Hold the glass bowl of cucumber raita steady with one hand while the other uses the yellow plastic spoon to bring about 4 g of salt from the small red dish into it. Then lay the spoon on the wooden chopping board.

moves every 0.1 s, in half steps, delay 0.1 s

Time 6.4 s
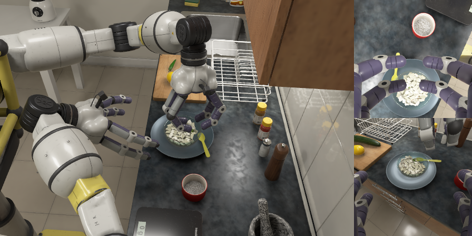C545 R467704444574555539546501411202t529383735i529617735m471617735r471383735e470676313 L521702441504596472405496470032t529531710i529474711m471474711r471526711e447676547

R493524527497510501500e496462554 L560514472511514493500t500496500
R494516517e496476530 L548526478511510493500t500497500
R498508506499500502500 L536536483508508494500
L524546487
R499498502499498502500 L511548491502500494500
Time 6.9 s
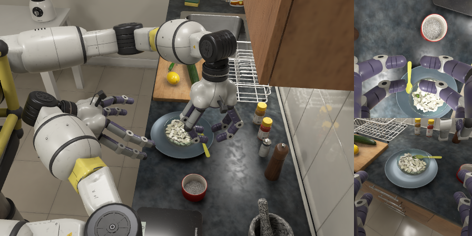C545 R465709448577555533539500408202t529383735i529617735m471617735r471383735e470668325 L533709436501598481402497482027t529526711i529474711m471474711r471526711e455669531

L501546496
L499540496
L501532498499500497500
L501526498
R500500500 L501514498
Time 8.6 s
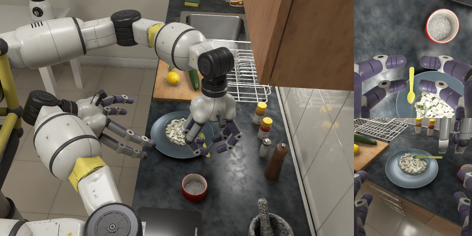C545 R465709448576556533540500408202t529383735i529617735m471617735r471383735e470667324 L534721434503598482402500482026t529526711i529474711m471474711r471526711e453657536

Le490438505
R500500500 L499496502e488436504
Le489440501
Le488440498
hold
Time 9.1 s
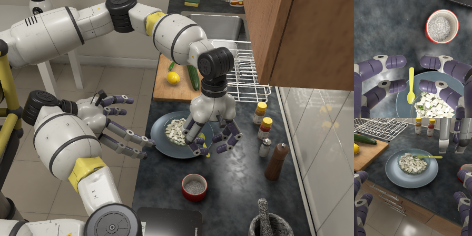C545 R465709448576556533540500408202t529383735i529617735m471617735r471383735e470667324 L534721434503598482402500482026t529526711i529474711m471474711r471526711e451642536

hold
hold
hold
hold
L501512498
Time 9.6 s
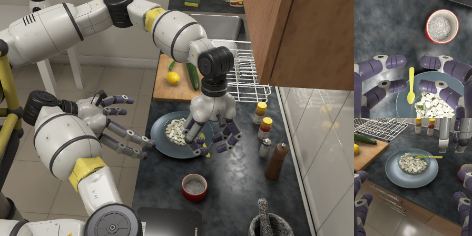C545 R465709448576556533540500408202t529383735i529617735m471617735r471383735e470667324 L534721434503598481402500482026t529526711i529474711m471474711r471526711e450637535

L503530499
L504550495e506516496
L504560493
L502558494
L501552496
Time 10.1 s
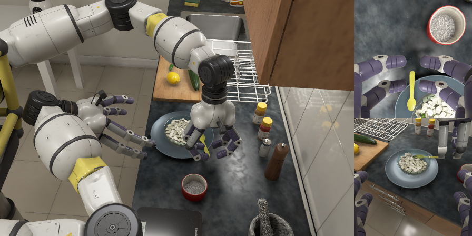C545 R465709448576556533540500408202t529383735i529617735m471617735r471383735e470667324 L535730433503598481402499482026t529526711i529474711m471474711r471526711e451641534

L503534499
L500522500
L500508500
hold
hold
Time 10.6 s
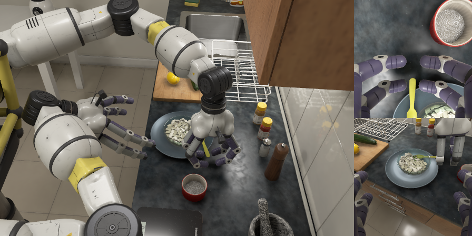C545 R465709448576556533540500408202t529383735i529617735m471617735r471383735e470667324 L535739433503598481402499482026t529526711i529474711m471474711r471526711e452645534

Lt500496500i500505500m500505500r500495500
hold
Lt500496500i500505500m500505500r500495500
Lt500497500i500505500m500505500r500495500
Lt500497500i500505500m500505500r500495500
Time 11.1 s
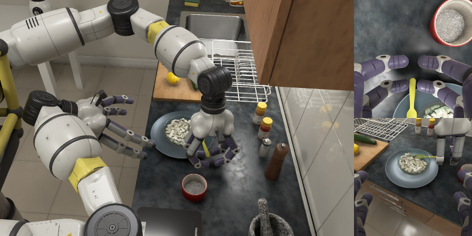C545 R465709448576556533540500408202t529383735i529617735m471617735r471383735e470667324 L535739433503598481402500482017t529522711i529479711m471479711r471521711e452645534

Lt500497500i500505500m500505500r500495500
Lt500496500i500505500m500505500r500495500
Lt500496500i500505500m500505500r500495500
Lt500496500i500505500m500505500r500495500
Lt500496500i500505500m500500499r500500499
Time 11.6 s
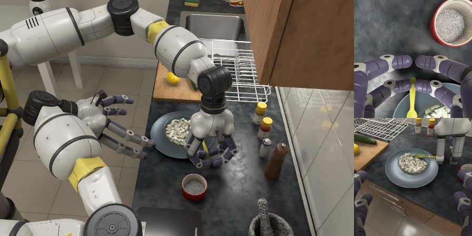C545 R465709448576556533540500408202t529383735i529617735m471617735r471383735e470667324 L535739433503598481402500482004t529516711i529486711m471485711r471515712e452645534

Lt500496500i500504500m500500499
Lt500495500
Lt500500499i500501499m500501499r500499499
Lt500500499i500503498m500504499r500496499
hold
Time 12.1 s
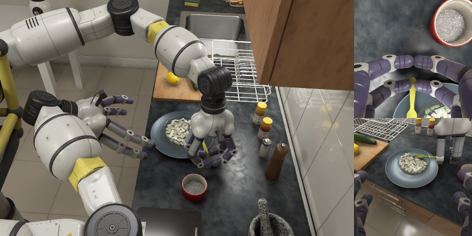C545 R465709448576556533540500408202t529383735i529617735m471617735r471383735e470667324 L535739433503598481402500482000t529513711i529489711m471485711r471516711e452645534

Lt500498499i500504499m500504499
Lm500504498r500496498
Li500503499
L503498499
L506492496
L511480493
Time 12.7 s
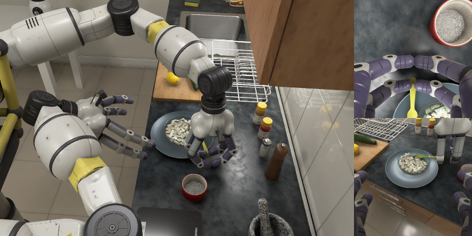C545 R465709448576556533540500408202t529383735i529617735m471617735r471383735e470667324 L536738433503598481402500482000t529513711i529491711m471485711r471515711e452645534

L513468492
L514452490
L514440490t500499499i500502498
L515432486500498500500e502466475
L512434483497498501500e502466475
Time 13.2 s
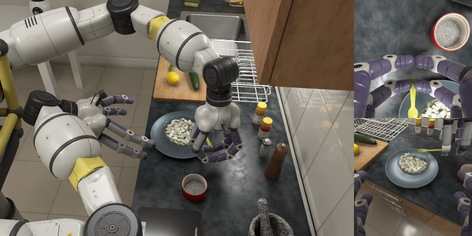C545 R465709448576556533540500408202t529383735i529617735m471617735r471383735e470667324 L539727430503598481402500482000t529513710i529491711m471486711r471515711e453642530

L510438472491494501500
R502500501 L505452461485490506500
R513504506e501476498 L502466446478486507500
R528510512e500450494 L499476434471484509500
R548516521e500432487 L496480431467482510500
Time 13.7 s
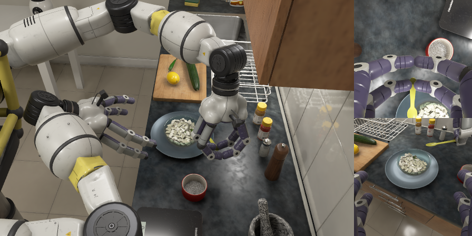C545 R467710449576555533540500408202t529383735i529617735m471617735r471383735e470665324 L540713419501595469404492474000t529513710i529491710m471486711r471515711e454638526

R563520526e498446487 L496480433467482510500
R577526529e499478485 L496482431467480510500
R580530532e501508484 L496486427465480509500i500501499
R582528532e503520486 L496482427465480509500
R571520528 L494480430465482509500
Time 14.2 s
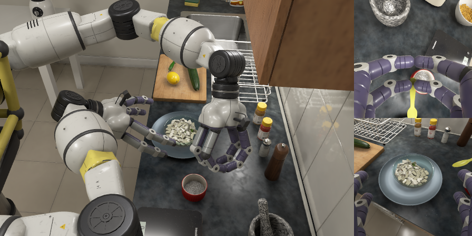C545 R485716456577556532539499408202t529383735i529617735m471617735r471383735e470656323 L539708400500583444411474462000t529513710i529490710m471486711r471515711e455646528

R555516519 L494482432466484507500i500502499
R538516513 L494488439468484508500
R521508507 L497490453475486506500
L496490467482490504500
hold
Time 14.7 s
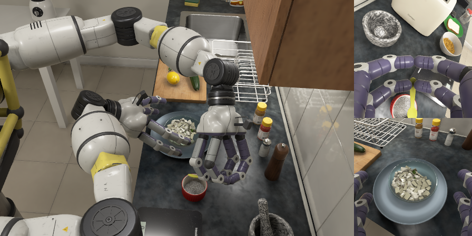C545 R496720461576556533540500408202t529383735i529617735m471617735r471383735e470659322 L538703383503568427419459458000t529513710i529490710m471486711r471515711e455654530

L499500496
L500502500496500501500
L498502499
hold
hold
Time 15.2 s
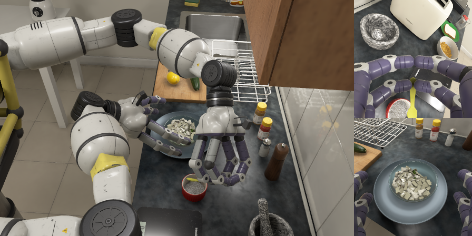C545 R496720461576556533540500408202t529383735i529617735m471617735r471383735e470659322 L538702382503565424420456459000t529513710i529490710m471486711r471515711e455657531

R509504503t500507500i500493500m500493500r500507500 L505510504500494500500
R518506508t500512500i500488500m500488500r500512500 L508522509499488502500
R531510515t500511500i500489500m500489500r500511500 L512540519499478504500e487496532
R538512517t500508500i500489500m500489500r500511500 L516552527498470506500
R542514519t500506500i500489500m500489500r500511500 L513554530496468505500
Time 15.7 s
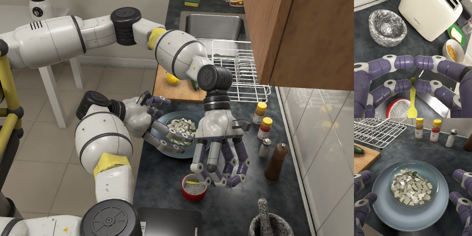C545 R501721463576556533540500408184t529395735i529604735m471604735r471396735e470660322 L540708385511565425426455450000t529513710i529490710m471486711r471515711e453657535

R540514518t500505500i500489500m500489500r500511500 L509554529497470503500
R535512514t500506500i500489500m500489500r500511500 L505548523497478501500
R524508510t500507500i500489500m500489500r500511500 L501536515501490503500
R511502506t500508500i500490500m500490500r500510500 L499528508504500508500
Rt500508500i500496500m500501500r500499500 L501522504505506510500
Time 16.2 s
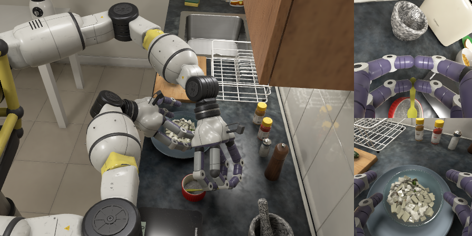C545 R510724466576556533540500408156t529406735i529587735m471589735r471411735e470662324 L543720390522565427439451438000t529513710i529490710m471486711r471515711e450657543

Rt500509500i500497500 L500518506505510510500
Rt500497500i500499500m500498500r500502500 L502510507506510508500
R500500500t500498500i500494500m500492500r500508500 L504504512503510503500
Rt500500501i500490501m500487501r500513501 L504498512501510498500
Rt500505500i500489500m500486501r500514501 L506494513498510495500t500498499i500503499
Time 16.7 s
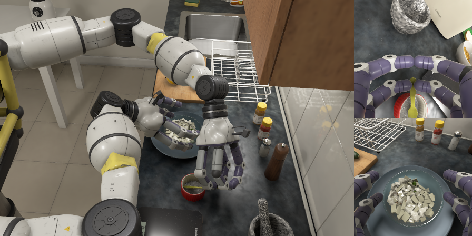C545 R510724466576556533540500408146t529410735i529581735m471589734r471411734e470662324 L543723392512568428437449442000t529513710i529490710m471486711r471515711e452661539

R500500500i500493500r500513501 L505490510498508493500
Rt500502500 L507490504503504492500
L508494496513500494500t500499499
L509500486524494498500e514434458
L511502480532490500500e520412435
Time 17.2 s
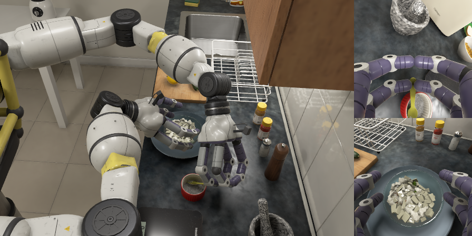C545 R510724467576556533540500408133t529414735i529573735m471589734r471412734e470662324 L544722394513570430432455442000t529513710i529491710m471486711r471515711e452661538

Rm500487501 L510506478537488502500i500502499
Rm500488501r500512501 L511508480539488505500
L509506480539488505500
Rt500499500i500501500r500511501 L508498482535488503500
Rm500489501 L506484483527490501500
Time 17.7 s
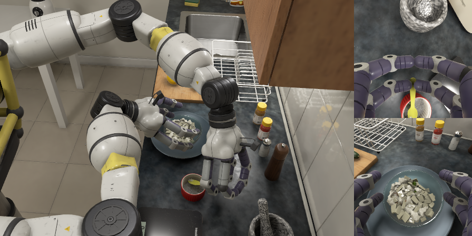C545 R510724467576556533540500408133t529414736i529573735m471589734r471412734e470662324 L547724389515588456439473425000t529513710i529491710m471486711r471515711e457642518

Ri500502500m500490501r500510501 L504472489518492498500
Rt500499500 L502472494511494498500
L501478496505494498500
Rm500489501r500511501 L501490496i500501499
Rt500501500i500499500m500488501r500512501
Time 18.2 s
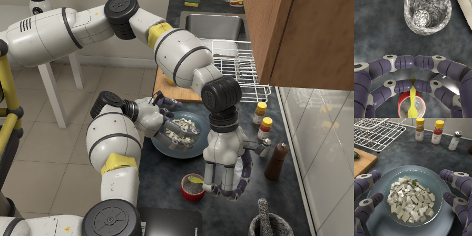C545 R510724466576556533540500408136t529413736i529574735m471588734r471412735e470662324 L548719388518593467444482419000t529513710i529491710m471486711r471515711e457632506

Ri500498500 L500500500
Rm500487501r500513501 Lt500499500
Rt500501500
Rm500488501
Rr500512501 Li500502499
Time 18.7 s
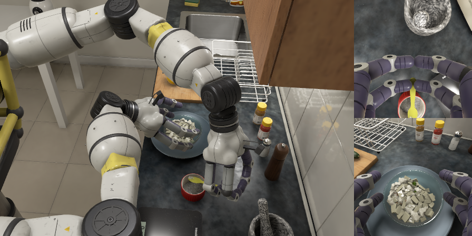C545 R510724466576556533540500408133t529414736i529573735m471588734r471412735e470662324 L548719388518593467444482419000t529513710i529490710m471486711r471515711e457632505

Rt500499500i500501500 Lt500499499
Rm500489501r500511501
L504498506502502501500
Ri500501500m500490501 L512496515504504499500
Ri500501500 L521492524508506501500
L530490536511508499500
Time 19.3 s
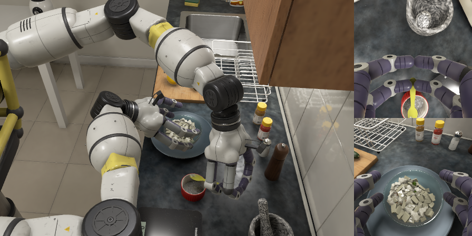C545 R510724466576556533540500408134t529414736i529573735m471589734r471412735e470662324 L550718390518593469442484420000t529513710i529490710m471486711r471515711e457632505

Rm500489501 L536488542513510498500
L539488547513512498500
L540488550515512499500
Ri500499500m500488501 L540488550515510499500
Rr500512501 L535488552513510498500
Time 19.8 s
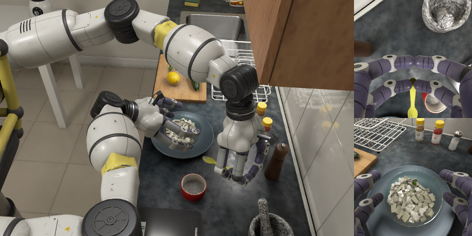C545 R510724466576556533540500408135t529413736i529574735m471589734r471412735e470662324 L559715402515596477434493425000t529513710i529490710m471486711r471515711e458633500

L528488560509508499500e497494501
L516488575498502499500e495496547
Rm500489501 L502488587489498502500e487500588
Ri500501500 L492490597480496504500e481510616
Rr500511501 L487490599475496506500e473520628
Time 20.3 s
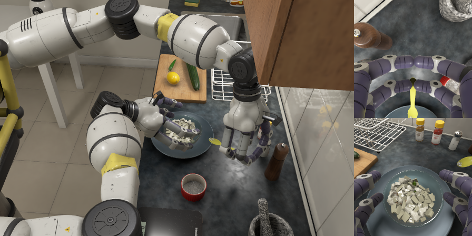C545 R510724466576556534540500409134t529413736i529573735m471588734r471412735e470662324 L564712421514596476431492428000t529513710i529490710m471486711r471515711e457633507

L476490595470496507500
L467486584469498504500
Ri500500501 L450484565468502500500
Rr500512501 L439480547470504496500
Rt500501500i500499500m500488501 L431478540468506493500
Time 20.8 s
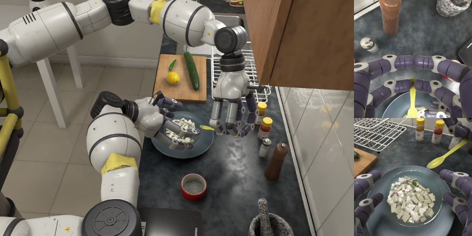C545 R510724466576556534540500409135t529413736i529574735m471588734r471412735e470662324 L555708441514587453432474431000t529513710i529490710m471486711r471515711e447639542

Ri500498500m500487501r500513501 L430476537467508493500e427544619
L438480534466512495500t500498499i500503499
L450482527465514497500
Rm500488501r500512501 L468486521464518500500
Ri500501500 L482488517463520502500t500499500i500502499
